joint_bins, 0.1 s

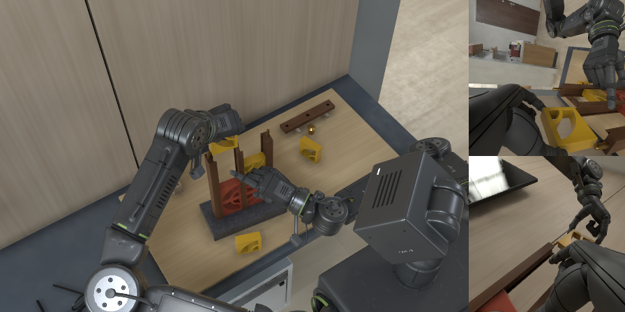R joints 53 29 -86 127 -42 -62 73, 472 67 207, 83 34 -44, 29 40 87, 60, tips 13 -10 103, 12 87 104, 5 36 62, -8 34 55, -18 33 50. L joints 99 48 -72 106 105 -63 -51, 518 89 359, 56 -10 -82, 18 98 0, 36, tips 12 -7 105, 13 -74 105, 5 -38 53, -9 -36 47, -19 -35 43. Torso joints 653. Base. Camera -170 422 1304, 53 -27 -80, -52 -85 -5

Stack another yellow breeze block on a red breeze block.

129 129 129 126 130 131 129 190 128 128 128 128 128 128 128 128 128 128 128 128 128 128 128 127 129 127 129 127 130 129 65 128 128 128 128 128 128 128 128 128 128 128 128 128 128 128 128 128 128 128
